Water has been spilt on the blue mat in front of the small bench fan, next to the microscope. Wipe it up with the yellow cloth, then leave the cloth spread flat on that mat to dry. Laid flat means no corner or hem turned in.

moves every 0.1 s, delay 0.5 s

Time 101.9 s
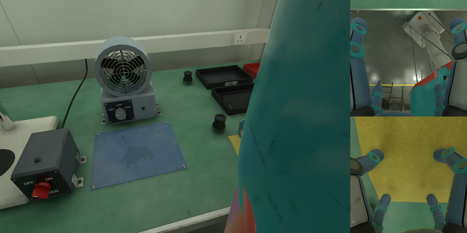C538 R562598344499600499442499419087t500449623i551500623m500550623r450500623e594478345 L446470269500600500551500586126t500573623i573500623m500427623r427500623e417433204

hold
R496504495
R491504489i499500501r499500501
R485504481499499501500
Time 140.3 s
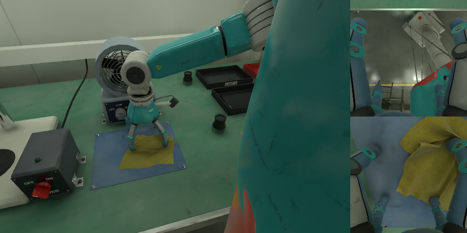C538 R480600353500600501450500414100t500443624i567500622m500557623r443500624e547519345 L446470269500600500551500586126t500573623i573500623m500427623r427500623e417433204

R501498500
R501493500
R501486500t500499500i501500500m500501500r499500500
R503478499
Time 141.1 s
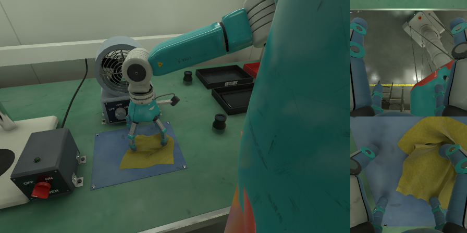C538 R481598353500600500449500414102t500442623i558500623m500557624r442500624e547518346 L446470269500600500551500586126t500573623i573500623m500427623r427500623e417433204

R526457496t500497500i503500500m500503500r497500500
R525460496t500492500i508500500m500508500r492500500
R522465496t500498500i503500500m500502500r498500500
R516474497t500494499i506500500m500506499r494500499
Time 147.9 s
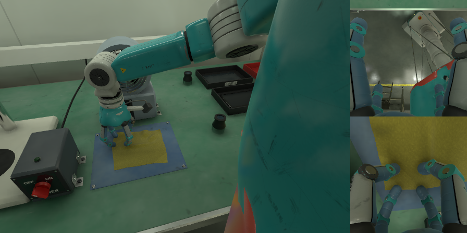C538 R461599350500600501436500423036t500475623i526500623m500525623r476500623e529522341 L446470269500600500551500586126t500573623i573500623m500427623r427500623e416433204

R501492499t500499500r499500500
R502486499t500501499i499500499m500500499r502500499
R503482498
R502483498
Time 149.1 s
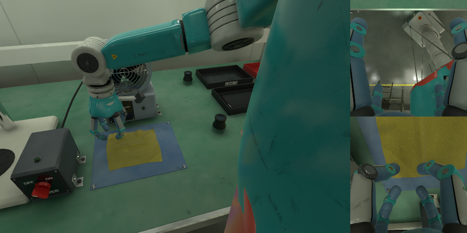C538 R458591348499600500438500422037t500475623i524500623m500525623r475500623e528519343 L446470269500600500551500586126t500573623i573500623m500427623r427500623e417433204

R507501497t500497500
R507501497500499500500t500496500i504500500m500505500r495500500
R507501497500498500500t500496500i504500500
R508501497t500495500i506500500m500505500r495500500
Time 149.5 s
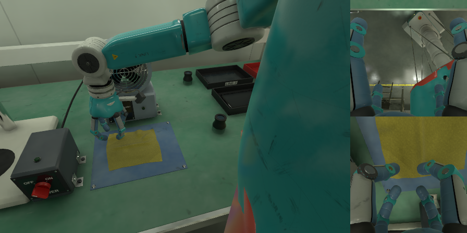C538 R458591348499600500438500421038t500474623i526500623m500526623r475500623e528519343 L446470269500600500551500586126t500573623i573500623m500427623r427500623e417433204

R508501498500499500500i504500500
R507501498500498500500t500495500i506500500m500506500r494500500
R507500497i503500500m500504500r496500500
R507501497500499500500t500494500i506500500m500506500r494500500
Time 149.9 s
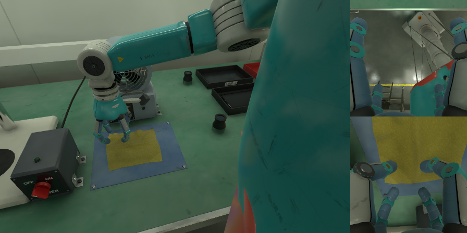C538 R461592347499600500440500420048t500469623i530500623m500531623r469500623e530519343 L446470269500600500551500586126t500573623i573500623m500427623r427500623e417433204

R507501497500499500500t500497500i503500500m500503500r496500500
R507501497500498500500t500494500i506500500m500506500r494500500
R507501497t500497500i504500500m500504500r496500500
R507501497500499500500t500494500i506500500m500506500r494500500
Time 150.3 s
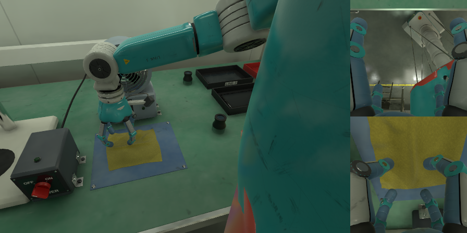C538 R464593346499600500442500418058t500464623i536500623m500536623r464500623e533519344 L446470269500600500551500586126t500573623i573500623m500427623r427500623e417433204

R508501497500498500500t500497500i504500500m500504500r496500500
R507501498t500494500i506500500m500506500r494500500
R506502498500499500500t500497500i504500500m500504500r496500500
R505503498500499500500t500496500i505500500m500504500r496500500
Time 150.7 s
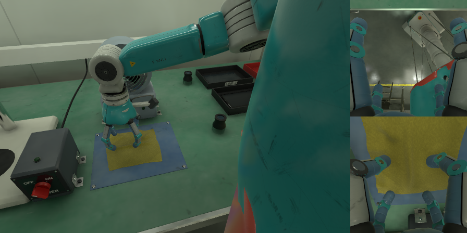C538 R467594344500600500444500417069t500459623i541500623m500541623r459500623e536520344 L446470269500600500551500586126t500573623i573500623m500427623r427500623e417433204

R504504498i503500500m500503500
R502506499t500498500
R501508499
R501508499
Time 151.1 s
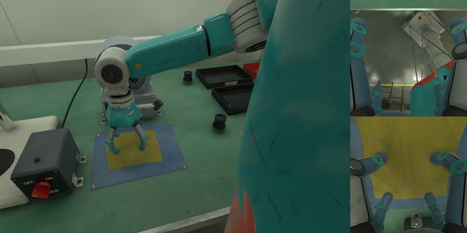C538 R469595344500600500446500416079t500454623i546500623m500546623r454500623e538520344 L446470269500600500551500586126t500573623i573500623m500427623r427500623e417433204

R501507500
R501504500
R501504499t500498500i502500500m500502500r497500500
R502504498t500497500r496500500
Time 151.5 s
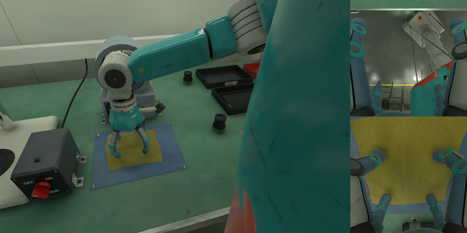C538 R471598343500600500446500416085t500451623i549500623m500549623r451500623e539521344 L446470269500600500551500586126t500573623i573500623m500427623r427500623e417433204

R503504497t500495500i504500501m500504501r494500500
R505504495499499500500t500495500i504500501m500503500r493500500
R506504494t500495500i506500501m500503500r493500500
R506504494t500494500i508500501m500504500r492500500
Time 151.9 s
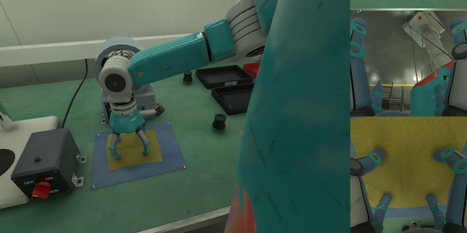C538 R470600343500600500446500416086t500450623i550500623m500550623r451500623e538522343 L446470269500600500551499586126t500573623i573500623m500427623r427500623e416433204

R506504494t500495499i509500500m500503500
R506504494500500501500t500494499i512500500m500504500r493500499
R506504495t500495499i512500499
R506504495i514500499m500504500r495500499
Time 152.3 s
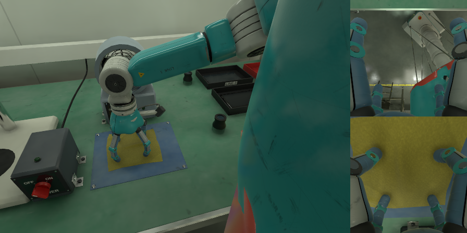C538 R471600342500600500447500415093t500446623i551500623m500553623r447500623e539522343 L446470269500600500551500586126t500573623i573500623m500427623r427500623e417433204

R506504495501499500500t500500501i512500499r500500501
R505503496m500503500r501500501
R504501497
R503500498r503500501
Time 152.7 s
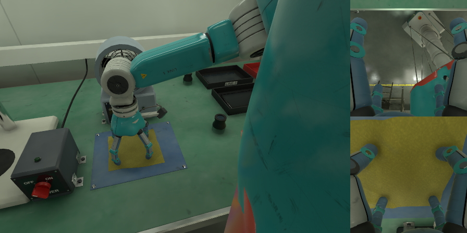C538 R472600340500600499447499415103t500440623i555500623m500557623r440500623e540522343 L446470269500600500551500586126t500573623i573500623m500427623r427500623e417433204

R502499499i495500500m500501500r502500500
R502498499t500505501i494500502m500496501r505500501
R501496499t500510501i487500503m500489501r511500501
R501490500t500514501i482500503m500481501r518500501
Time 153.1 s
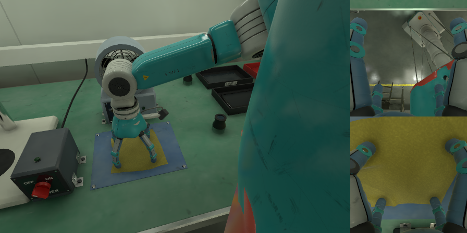C538 R473600339500600500448500414109t500438623i567500623m500560623r437500623e541522343 L446470269500600500551500586126t500573623i573500623m500427623r427500623e417433204

R500484500t500512500i482500502m500482500r517500501
R500481500t500493499i503500498m500509499r492500499
R501480500
R501482499
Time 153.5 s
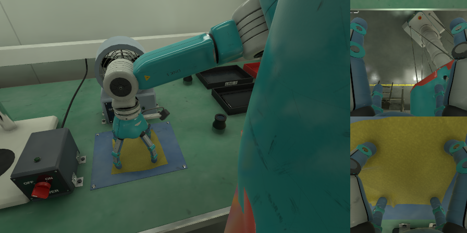C538 R474599339500600500448500414106t500440624i564500623m500560624r441500624e542522343 L446470269500600500551500586126t500573623i573500623m500427623r427500623e417433204

R501485500
R500491500
hold
Ri501500500
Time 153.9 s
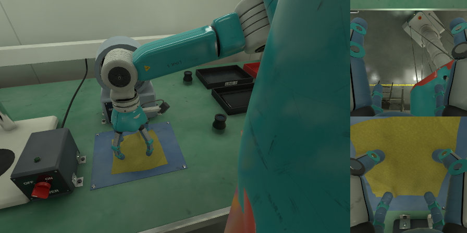C538 R474593339500600500448500414088t500447624i552500625m500549625r450500625e543520344 L446470269500600500551500586126t500573623i573500623m500427623r427500623e417433204

hold
Rt500502500i498500500m500498500r502500500
R499499501t500506501i493500501m500494501r506500501
R498500502t500504500i496500500m500497500r503500500
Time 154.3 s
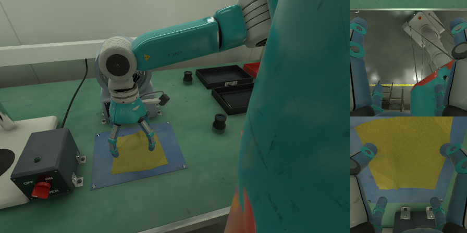C538 R474588339500600500448500414107t500440623i560500623m500560623r440500623e544518346 L446470269500600500551500586126t500573623i573500623m500427623r427500623e417433204

R497501502t500501500i497500500m500497500r503500500
R497501502500499500500t500509500i485500500m500485500r515500500
R497501502t500500499i497500500m500498500r502500500
R497501503t500502500i496500500m500496500r504500500
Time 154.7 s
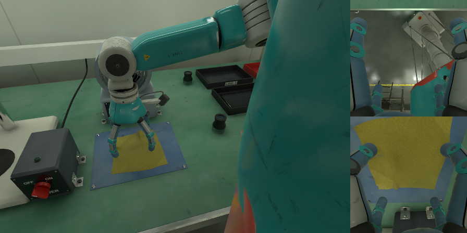C538 R474589339500600500448500414106t500441623i560500623m500560623r441500623e543518346 L446470269500600500551500586126t500573623i573500623m500427623r427500623e417433204

R497501503t500500499m500500499r500500499
R497501503500499501500t500503500i497500499m500497499r503500499
R497501502t500504500i497500500m500496500r504500500
R497501502500499500500t500505500i495500500m500495500r505500500
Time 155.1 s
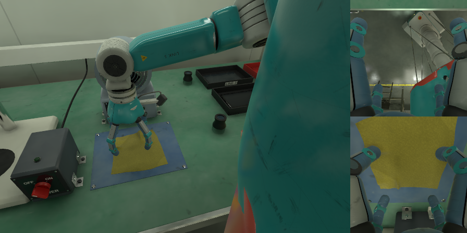C538 R472589340500600500449500414090t500447624i550500624m500551624r449500624e542518346 L446470269500600500551500586126t500573623i573500623m500427623r427500623e417433204

R496501502i496500500m500495500
R496501503t500508500i495500500m500495500r505500500
R497501503t500504500i495500500m500495500r505500500
R497501503500499500500t500505500i495500500m500495500r505500500
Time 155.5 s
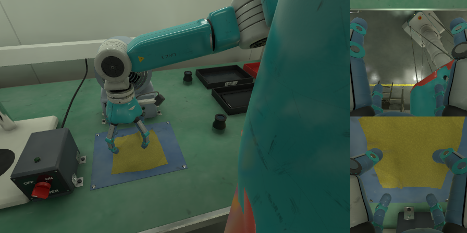C538 R471590341499600500450499414087t500448623i548500623m500549623r451500623e541518346 L446470269500600500551500586126t500573623i573500623m500427623r427500623e417433204

R497501502t500505500i495500500m500495500r505500500
R497501502i495500500m500495500r505500500
R497501503t500505500i495500500m500495500r505500500
R497501503500499500500t500505500i495500500m500495500r505500500
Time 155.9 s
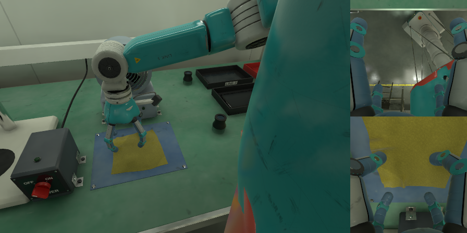C538 R469591342500600500450499413075t500455623i544500623m500544623r456500623e539519345 L446470269500600500551500586126t500573623i573500623m500427623r427500623e417433204

R496501502t500505500i495500500m500495500r505500500
R496501502t500505500i495500500m500495500r505500500
R497500502t500505500i495500500m500495500r506500500
R497501503t500505500i495500500m500495500r505500500
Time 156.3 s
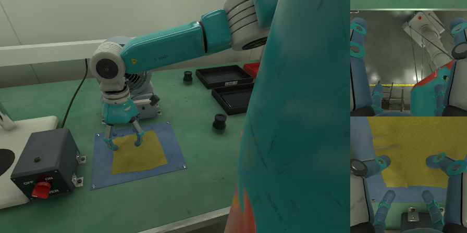C538 R467593344500600499451499413065t500460623i539500623m500539623r462500623e537519345 L446470269500600500551500586126t500573623i573500623m500427623r427500623e417433204

R497501503500499501500t500505500i495500500m500495500r505500500
R497501502t500505500i495500500m500495500r506500500
R497501502500499500500t500505500i495500500m500495500r505500500
R497501502t500505500i495500500m500495500r506500500
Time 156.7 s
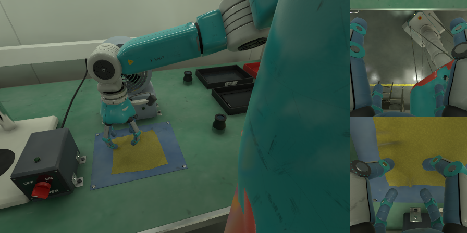C538 R466594345500600499452499412054t500466623i533500623m500533623r467500623e535519344 L446470269500600500551500586126t500573623i573500623m500427623r427500623e417433204

R497501503t500505500i495500500m500495500r506500500
R497500503501499500500t500505500i495500500m500495500r506500500
R497500502t500505500i495500500m500495500r506500500
R497502502t500505500i495500500m500494500
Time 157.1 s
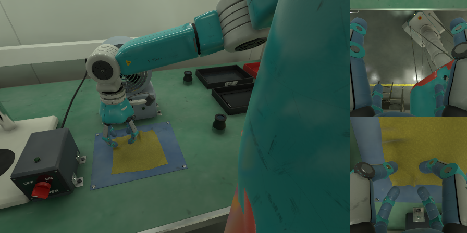C538 R464595346499600499453499412042t500472623i528500623m500528623r473500623e533519344 L446470269500600500551500586126t500573623i573500623m500427623r427500623e417433204

R498504501i496500499m500496499r503500499
R499505501t500508497i488500495m500488495r513500495
R500506500t500502500i498500500m500498500r501500500
R500507500t500505498i493500497m500492497r508500497
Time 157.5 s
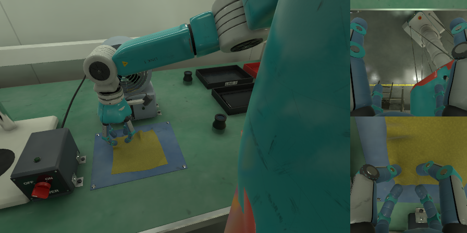C538 R462595347500600500454500411031t500478623i522500623m500522623r479500623e531519343 L446470269500600500551500586126t500573623i573500623m500427623r427500623e417433204

R501507500t500497502i504500502m500504502r496500502
R500505500t500498501r496500501
R500503499i504500502m500504502
R499503499t500496502m500503502r495500502
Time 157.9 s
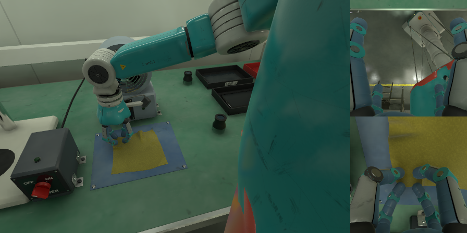C538 R461598348500600500454500411016t500485622i515500621m500514621r487500622e530520342 L446470269500600500551500586126t500573623i573500623m500427623r427500623e417433204

R496504501t500495503i503500502m500504502r495500502
R493504502499501500500r495500502
R492504502t500495503i504500502m500505502r494500502
R492504502500502500500t500494503i504500502m500505502r494500502
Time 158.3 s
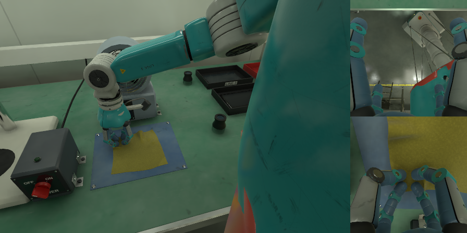C538 R461600349499600500454500411014t500486621i514500622m500514622r487500622e528521342 L446470269500600500551500586126t500573623i573500623m500427623r427500623e416433204

R492504502t500493503m500505502
R493504502500501500500i505500502m500505502r495500502
R496502502t500493503m500505502
R499500501t500492503i505500502m500506502r495500502
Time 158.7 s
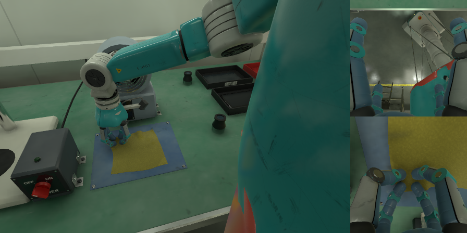C538 R459600349499600500453499412015t500486622i515500622m500515622r485500622e526521341 L446470269500600500551499586126t500573623i573500623m500427623r427500623e416433204

R501498500i505500502m500505502r495500502
R501495500i504500502
R502489499i501500501m500501501r500500501
R502484498t500501500i498500499m500498499r503500499
